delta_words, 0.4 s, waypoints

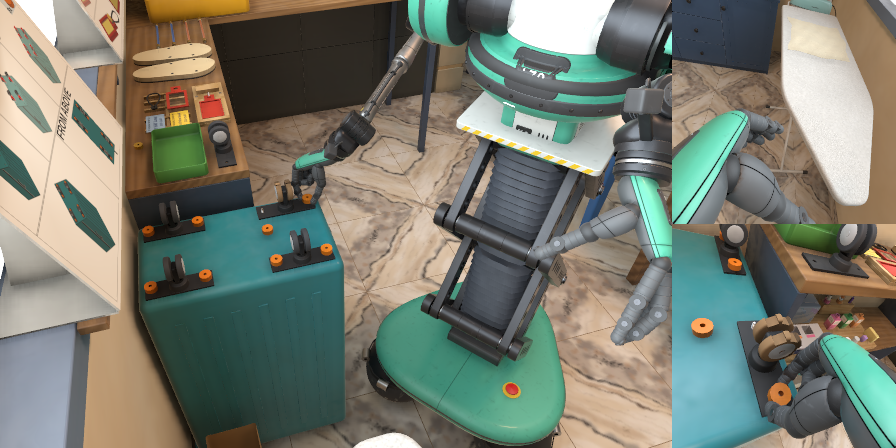R -86 836 998, -11 97 -22, -91 -1 40, 10, tips 17 28 124, 15 62 125, 7 44 65, -10 41 58, -21 41 52. L 261 458 381, -67 70 -23, -51 -21 84, 96, tips 15 12 123, 21 -106 124, 4 -106 125, -13 -107 122, -28 -104 102. Base. Camera 1568, -1 68 73, 100 2 0

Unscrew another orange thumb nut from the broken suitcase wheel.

R away 1 cw 21 open 3t499497500i500503500m500500501r500499501l500499501 L right 0 tipaway 0 B500500500
